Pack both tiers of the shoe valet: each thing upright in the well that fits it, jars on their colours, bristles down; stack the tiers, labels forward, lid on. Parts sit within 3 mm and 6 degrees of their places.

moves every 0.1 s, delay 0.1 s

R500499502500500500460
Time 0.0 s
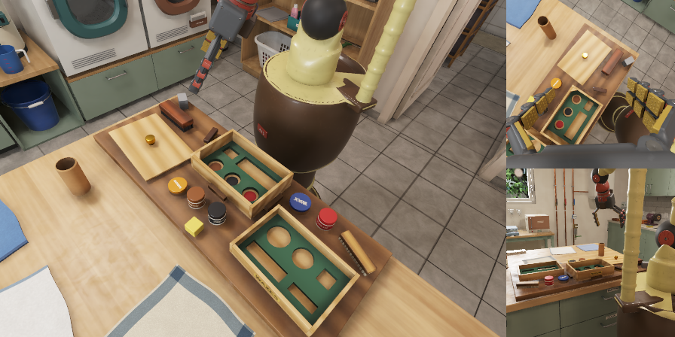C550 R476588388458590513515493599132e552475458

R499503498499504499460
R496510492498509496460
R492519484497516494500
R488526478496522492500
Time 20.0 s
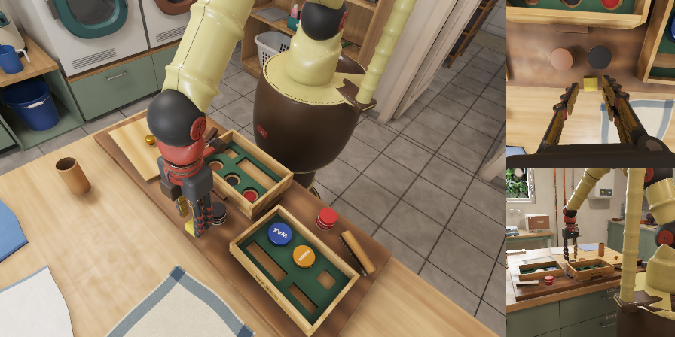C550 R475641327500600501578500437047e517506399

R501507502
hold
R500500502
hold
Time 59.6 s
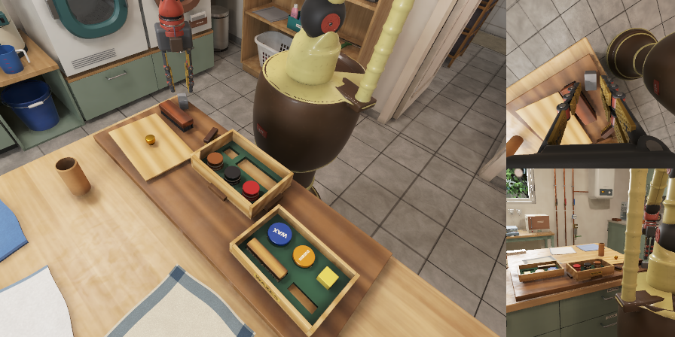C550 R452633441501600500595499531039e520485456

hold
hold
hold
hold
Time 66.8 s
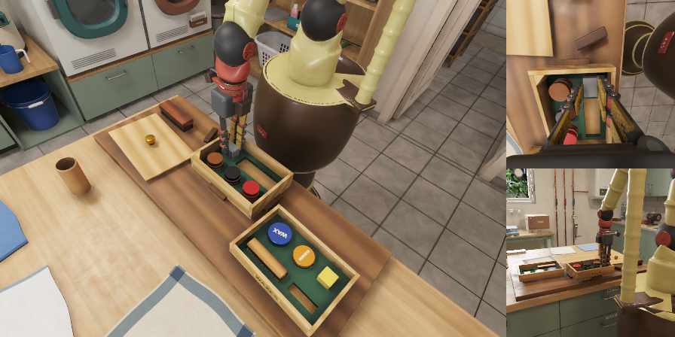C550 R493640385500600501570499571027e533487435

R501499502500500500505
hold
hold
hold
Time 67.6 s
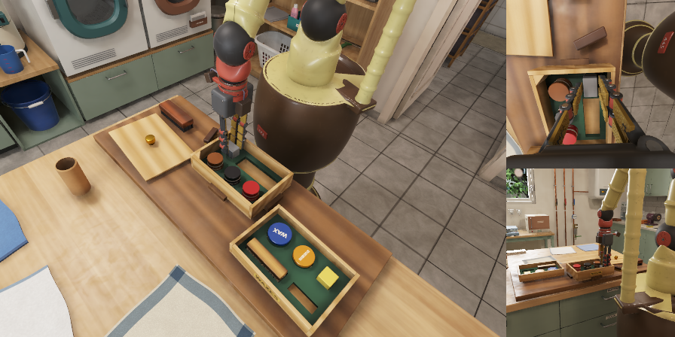C550 R493639385500600501570499571032e533487435

R494470507
R487474514
R474481524500501500500
R464487532500502500500
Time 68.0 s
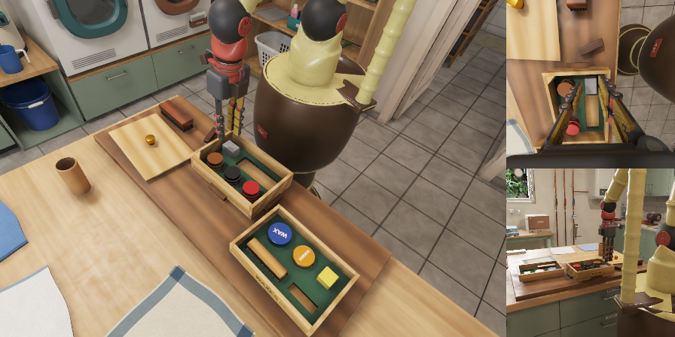C550 R489628389500600501570500571035e537484442

R459493537
R457497538501501500500
R457499539501501501500
R457499539
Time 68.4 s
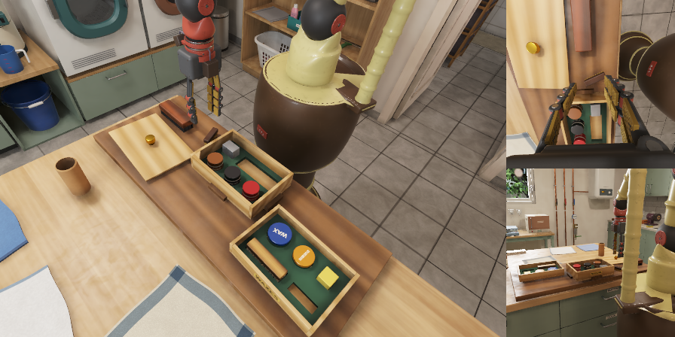C550 R472626403501600500572499570056e533483446

R459501538
R462504535
R468508529501499501500
R476512522
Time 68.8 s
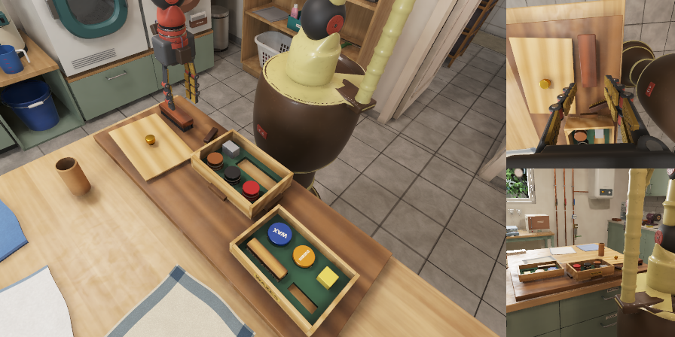C550 R455628417501600500572499569056e524485448

R486514513
R494512506
R499506502
hold
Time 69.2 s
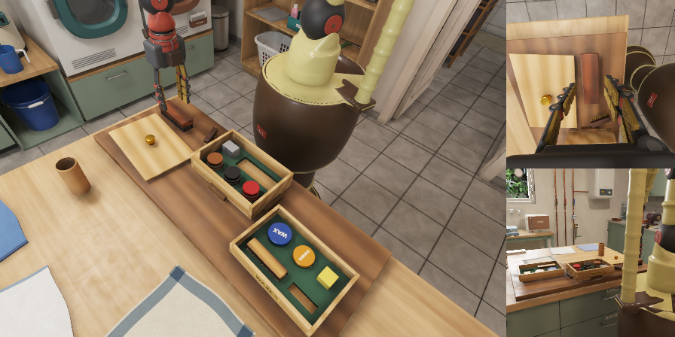C550 R449633421501600500571499570056e517488448

hold
hold
hold
hold
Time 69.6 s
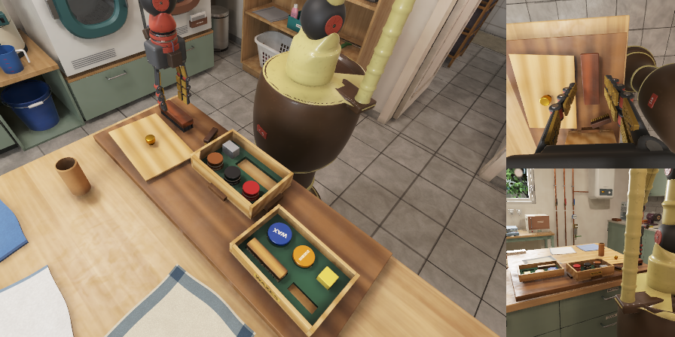C550 R449633421500600501571500570056e517488448

hold
R501508501
R500516502
R500517502
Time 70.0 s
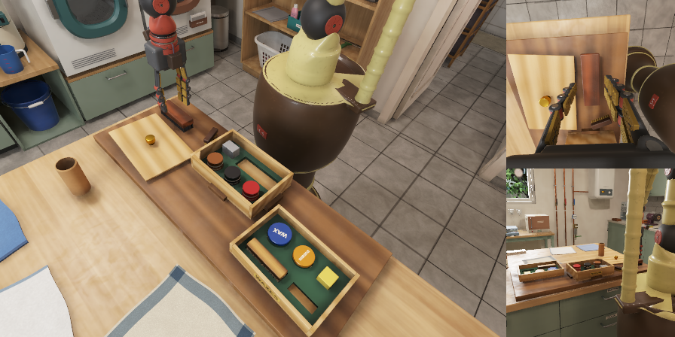C550 R450636421500600501571499570056e516488447

R500511501
R501505501
hold
hold
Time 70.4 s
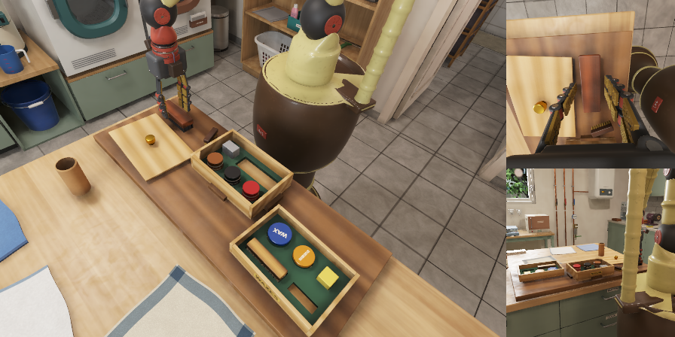C550 R449640422500600501571499570056e513491446

R501498501500500500474
hold
hold
hold
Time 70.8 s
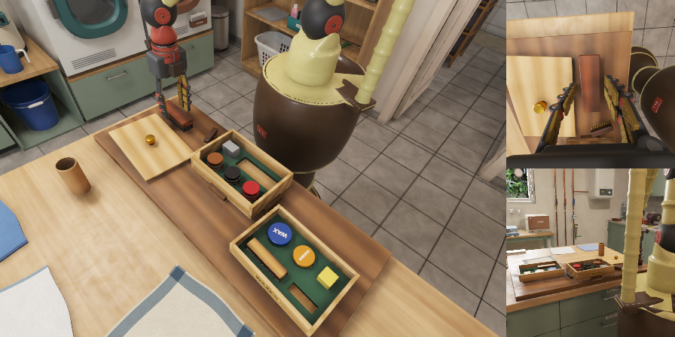C550 R449640422500600501571499570056e513491446

hold
hold
hold
hold
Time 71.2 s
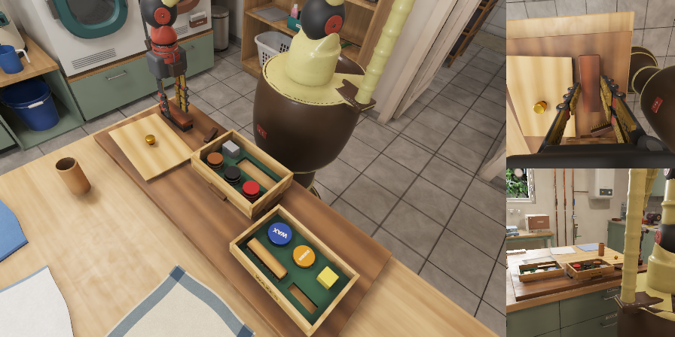C550 R449640422500600501571499570040e513491446

hold
hold
R501487501
R501474501
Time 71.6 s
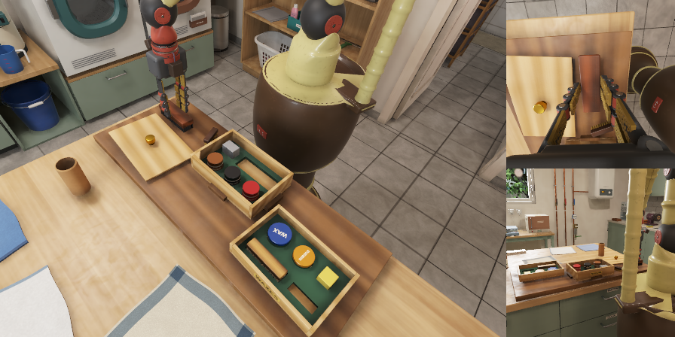C550 R449640422500600501571499570039e513491446

R501462500
R503461499
R509466493500501499500
R517474485
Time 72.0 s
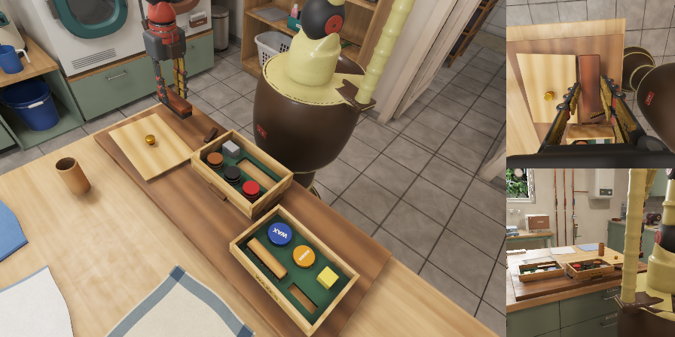C550 R450626421500600501571500570039e521486449

R528483475
R536489466500501500500
R542494462
R543497462
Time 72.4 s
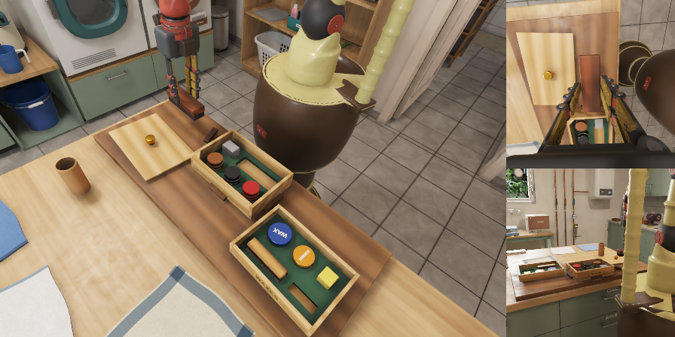C550 R462620410499600502573499569039e530482449

R543499462
R542499462498499499500
R542499462
R543499462499498499500
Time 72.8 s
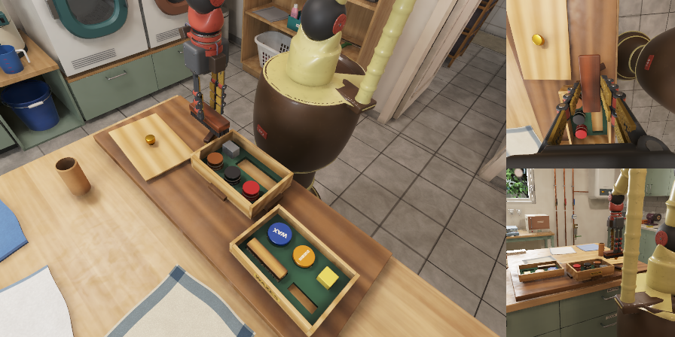C550 R480620394499600502572500569039e538481447

R543499462
R543499462
R541500463498499498500
R539503465
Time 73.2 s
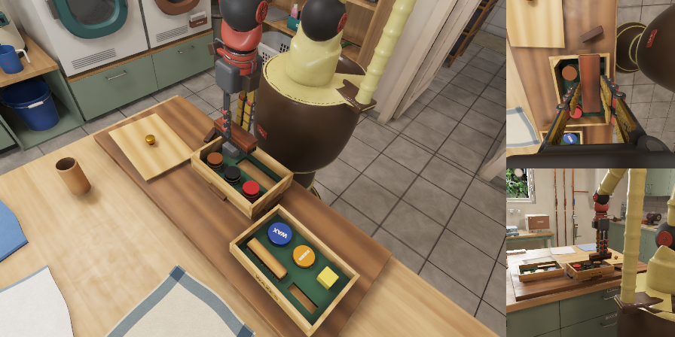C550 R498620379499600502571500570039e542481444

R533510471
R525516479
R514523488
R506526496
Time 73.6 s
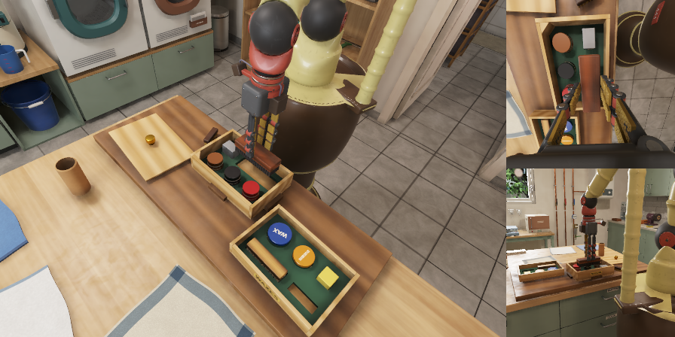C550 R510625368500600501571499571039e543483437

R501523501
R500515502
R501507502
hold
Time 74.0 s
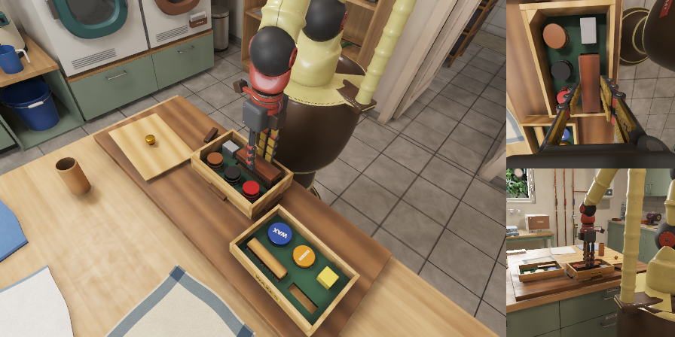C550 R511634367500600501571499571039e541486431

hold
R500498501
hold
hold
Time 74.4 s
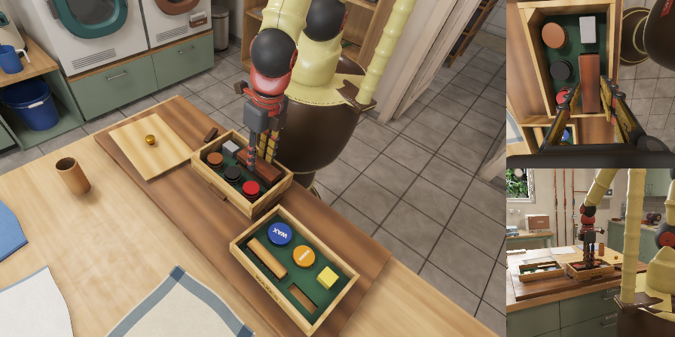C550 R511634367500600501571499571039e540486431

R500499502500499501500
R499502502
R499504502
R500504501
